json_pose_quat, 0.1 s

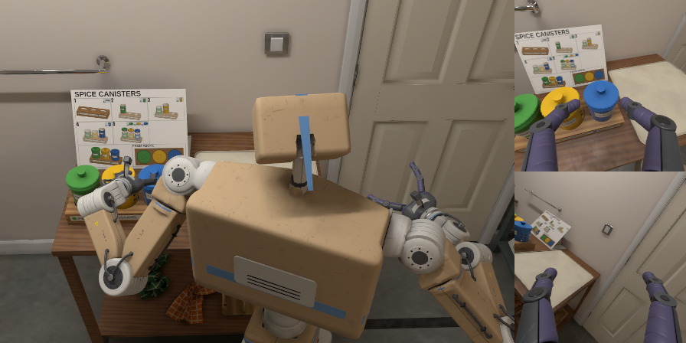R 356 -179 374, 66 75 -7, 70 -57 43, 126, tips 0 -74 146, 0 74 147. L 204 553 268, 85 17 -50, 20 -98 0, 60, tips 0 38 146, 0 -38 147. Base. Camera -784 -208 1457, 67 25 -70, 37 -93 1
{"right": {"position": [0.356, -0.179, 0.374], "rotation": [0.138, -0.584, -0.440, -0.668], "gripper": 0.126, "thumb": [0.000, -0.074, 0.146], "index": [0.000, 0.074, 0.147]}, "left": {"position": [0.204, 0.553, 0.268], "rotation": [0.050, -0.862, -0.087, -0.497], "gripper": 0.060, "thumb": [0.000, 0.038, 0.146], "index": [0.000, -0.038, 0.147]}, "base": [0.000, 0.000, 0.000]}

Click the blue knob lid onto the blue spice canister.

{"done": true}
